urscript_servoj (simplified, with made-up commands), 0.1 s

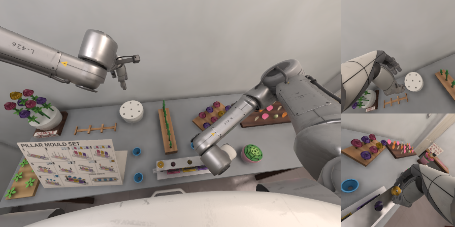R joints 66 40 -117 130 -138 102 1, 306 -260 115, 0 -1 -100, 47 -88 0, 26, tips 15 29 134, 25 72 136, 7 71 135, -11 43 71. L joints 105 58 -114 134 49 -68 120, 584 140 382, 0 0 -100, -98 -17 0, 40, tips 14 -23 134, 25 -79 136, 6 -79 135, -11 -43 71. Torso joints 918. Base. Head -6 55. Camera 128 -8 785, 56 -6 -82, -11 -99 0
right: servoj([1.1541, 0.7024, -2.0345, 2.2758, -2.4121, 1.7772, 0.0163])
right: rq_move(191)
right: set_thumb([0.015, 0.029, 0.134])
right: set_index([0.025, 0.072, 0.136])
right: set_middle([0.007, 0.071, 0.135])
right: set_ring([-0.011, 0.043, 0.071])
left: servoj([1.8369, 1.0162, -1.9954, 2.3353, 0.8529, -1.1939, 2.0982])
left: rq_move(157)
left: set_thumb([0.014, -0.023, 0.134])
left: set_index([0.025, -0.079, 0.136])
left: set_middle([0.006, -0.079, 0.135])
left: set_ring([-0.011, -0.043, 0.071])
set_torso([0.918])
set_base([0.000, 0.000, 0.0000])
set_head([-0.1058, 0.9651])

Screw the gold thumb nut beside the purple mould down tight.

right: servoj([1.1226, 0.7265, -1.9609, 2.2299, -2.3121, 1.7798, 0.0859])
right: rq_move(201)
right: set_thumb([0.015, 0.028, 0.134])
right: set_index([0.025, 0.071, 0.136])
right: set_middle([0.007, 0.067, 0.135])
right: set_ring([-0.011, 0.043, 0.070])
set_base([0.000, 0.000, 0.0004])
